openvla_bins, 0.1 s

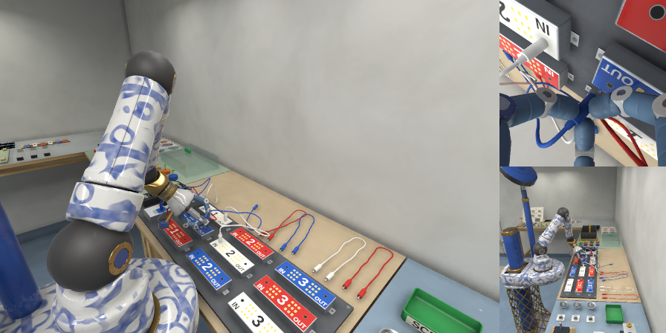R -142 184 799, 69 65 33, -38 -7 92, 11, tips 0 -12 132, 13 7 132, -11 8 132. Base. Camera 538, 1 -93 -37

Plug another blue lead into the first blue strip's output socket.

128 128 128 128 128 128 0 128 128 128 128 128 128 128 128 128 128 128 128
